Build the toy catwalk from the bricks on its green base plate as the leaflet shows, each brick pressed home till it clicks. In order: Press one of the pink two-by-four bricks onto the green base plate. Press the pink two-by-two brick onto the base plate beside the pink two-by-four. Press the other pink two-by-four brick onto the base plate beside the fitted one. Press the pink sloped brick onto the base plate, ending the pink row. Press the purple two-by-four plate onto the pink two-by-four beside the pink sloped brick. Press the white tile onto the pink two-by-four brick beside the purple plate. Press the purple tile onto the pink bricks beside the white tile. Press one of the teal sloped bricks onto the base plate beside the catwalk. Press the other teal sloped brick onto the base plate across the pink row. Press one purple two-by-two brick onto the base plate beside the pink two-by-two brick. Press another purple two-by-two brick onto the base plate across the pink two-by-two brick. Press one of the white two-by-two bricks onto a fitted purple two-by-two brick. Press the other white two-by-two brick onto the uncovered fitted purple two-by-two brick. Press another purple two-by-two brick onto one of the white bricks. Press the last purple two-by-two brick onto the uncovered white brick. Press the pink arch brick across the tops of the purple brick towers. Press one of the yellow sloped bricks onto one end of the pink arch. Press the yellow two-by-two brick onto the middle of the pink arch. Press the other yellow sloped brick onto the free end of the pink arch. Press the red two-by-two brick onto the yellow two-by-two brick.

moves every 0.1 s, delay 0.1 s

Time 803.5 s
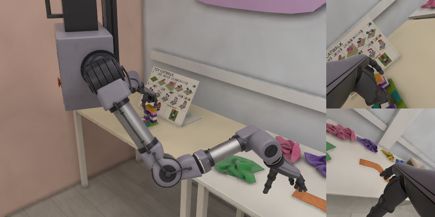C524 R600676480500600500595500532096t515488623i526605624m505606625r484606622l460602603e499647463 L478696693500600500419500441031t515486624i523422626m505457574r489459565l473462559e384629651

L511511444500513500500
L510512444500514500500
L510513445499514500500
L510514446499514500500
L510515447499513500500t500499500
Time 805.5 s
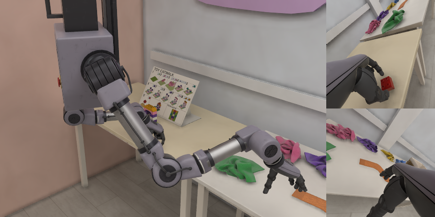C524 R600676480500600500595500532096t515488623i526605624m505606625r484606622l460602603e499647463 L489722631500600500401500489024t515481624i523427626m505457574r489460566l473462559e393660595

L500506500i500506500
L500502500500500501500t500496500i500506500
Lt500496500i500506500
Lt500501500i500502499
Lt501487497i499514495m500500499r500500499l500500499
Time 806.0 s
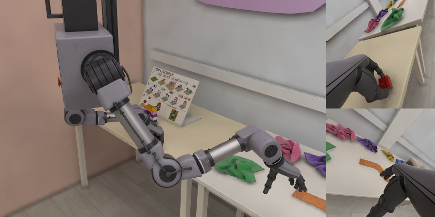C524 R600676480500600500595500532096t515488623i526605624m505606625r484606622l460602603e499647463 L489724631499600500401499489017t515477624i522434626m505457574r489460566l473462559e395661595

Lt503473492i498526489m500500497r500500497l500500497
Lt504463486i497533484
Lm500500497r500500497l500500498
L500498501t507464486i497533483m500500497r500500497l500500498
L499487506500498500500m500500497l500500498
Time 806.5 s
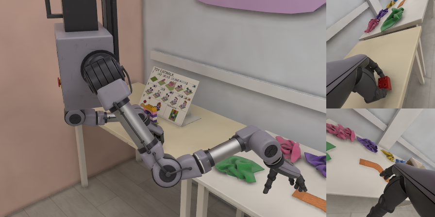C524 R600676480500600500595500532096t515488623i526605624m505606625r484606622l460602603e499647463 L489724631499600500401499489013t510475623i522437625m505457570r489460562l473462556e395661595

L498475515500495500500t510465487m500500497r500500497l500500498
L496469530500490500500
L494469543500487500500m500500497r500499497l500499498
L493472552500486500500
L493476554500485500500t510465486m500500497r500499498l500499498
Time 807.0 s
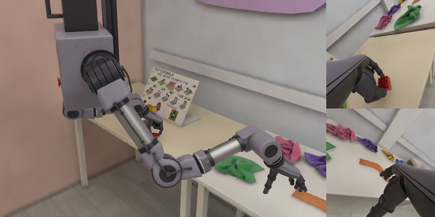C524 R600676480500600500595500532096t515488623i526605624m505606625r484606622l460602603e499647463 L487711645500600500403500475013t511475624i522437625m505457566r488459558l473461553e390658606

L493478555500485500500
L494480554500485500500
L493481556500485500500t510465486m500498499r500498499l500499499
L493482557500485500500
L492484557501485500500
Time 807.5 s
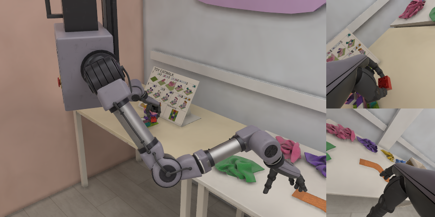C524 R600676480500600500595500532096t515488623i526605624m505606625r484606622l460602603e499647463 L484700674500600499414499450014t512475624i522436625m505456563r488458556l472460551e386645634

L492485558501485500500
L493488557501485500500
L493490556500485500500
L493494553500486501500
L493498548501488501500
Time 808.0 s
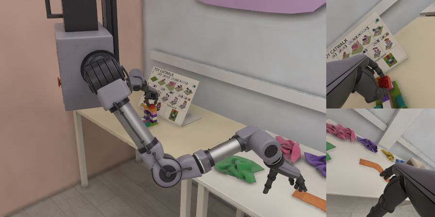C524 R600676480500600500595500532096t515488623i526605624m505606625r484606622l460602603e499647463 L480694704500600498430499428015t513475624i522436625m505455563r488457556l472460551e389632650

L495506536501492500500
L497511523501496500500t509464486
L499510511
hold
hold
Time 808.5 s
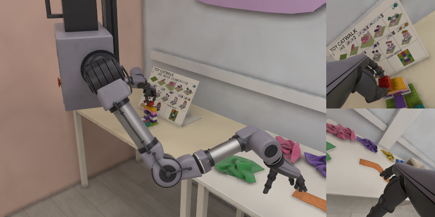C524 R600676480500600500595500532096t515488623i526605624m505606625r484606622l460602603e499648464 L479696718500600499438499422015t514475624i522436625m505455563r488457556l472460551e397634652

hold
L498503499
L498504499501499500500
L498505500
L499504501
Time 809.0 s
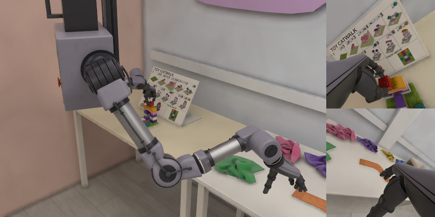C524 R600676480500600500595500532096t515488623i526605624m505606625r484606622l460602603e499647463 L478697718500600500439500421015t515475624i522436625m505455563r488457556l472460551e397635651

L499502502
hold
L499501499
L500501497
L501501498
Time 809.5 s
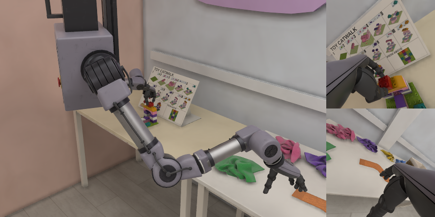C524 R600676480500600500595500532096t515488623i526605624m505606625r484606622l460602603e499647463 L478698718500600500438500421015t515475624i522436625m505455563r488457556l472460551e397635651

L502501501
L501501501
L500502500
L498505498
L497508497
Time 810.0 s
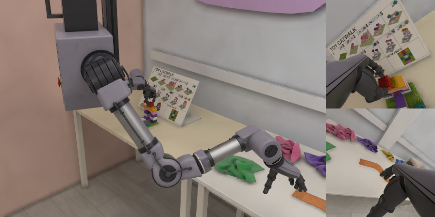C524 R600676480500600500595500532096t515488623i526605624m505606625r484606622l460602603e499647463 L478698718500600500438500421015t515475624i522436625m505455563r488457556l472460551e398635651

L497510497
L497511496
L497510496
hold
hold
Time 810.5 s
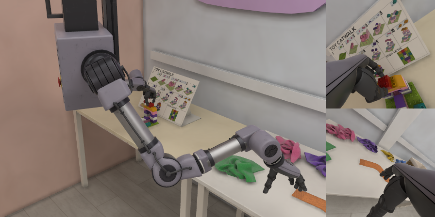C524 R600676480500600500595500532096t515488623i526605624m505606625r484606622l460602603e499647464 L478699718500600501438501421015t515475624i522436625m505455563r488457556l472460551e398636650

L498507497499500500500t503473491i498526488
L499504498t501491498i499509497
L499503499t501500500i500499500
L500502500t501501500
L500501500t501501500
L500497500t500501500i500501500
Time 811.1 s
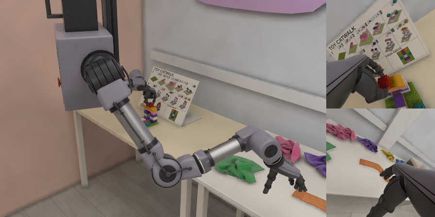C524 R600676480500600500595500532096t515488623i526605624m505606625r484606622l460602603e499648463 L478699718500600500438500421018t514477624i522434625m505455563r488457556l472460551e398636650

L500485499t500503500i500498500
L501473496t501506500i501494500m500501503r500501503l500501502
L506466484t501507500i501489500m500502507r500502506l500501504
L510465470t501508500i501488500m500502507r500503507l500501504
L513467460t500508500i501489500m500500507r500502506l500501505
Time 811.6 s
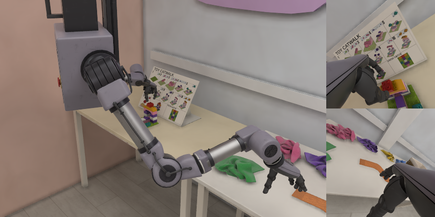C524 R600676480500600500595500532096t515488623i526605624m505606625r484606622l460602603e499647463 L480688713500600500438500421028t515484624i523425626m505457568r488459560l473461554e393630654

L514469458t500509500i501490500m500500505r500501504l500501504
L514474461t500509500i501491500r500500503l500501504
L512478465
L510483471
L508487478
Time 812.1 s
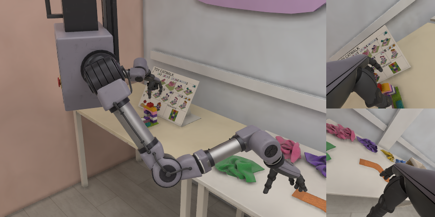C524 R600676480500600500595500532096t515488623i526605624m505606625r484606622l460602603e499647464 L486674694500600501438501421047t515496624i524411626m505457574r489460566l473462560e389626656

L505493488
hold
hold
hold
hold
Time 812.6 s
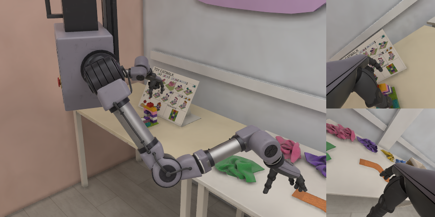C524 R600676480500600500595500532096t515488623i526605624m505606625r484606622l460602603e499647463 L488672689500600500438500421048t515496624i524411626m505457574r489460566l473462560e391629654

hold
hold
hold
hold
hold
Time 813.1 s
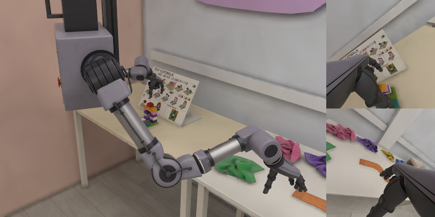C524 R600676480500600500595500532096t515488623i526605624m505606625r484606622l460602603e499647463 L488672689500600500438500421048t515496624i524411626m505457574r489460566l473462560e391629654

hold
hold
hold
hold
hold
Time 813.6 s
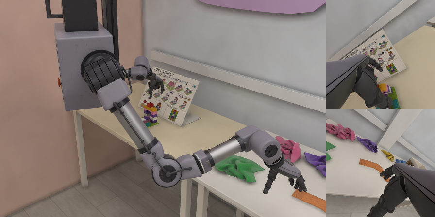C524 R600676480500600500595500532096t515488623i526605624m505606625r484606622l460602603e499647463 L488672689500600500438500421048t515496624i524411626m505457574r489460566l473462560e391629654

done
